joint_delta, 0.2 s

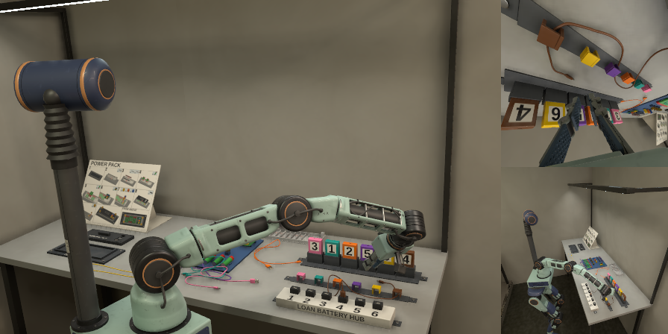R joints 29 74 -17 36 62 83 68, 705 -226 918, 36 60 -71, -87 49 -3, 20. Torso joints 360. Base. Camera -633 -887 1644, 73 63 -26, 64 -77 -6

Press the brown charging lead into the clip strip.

R454508457404413581496500 B500500500
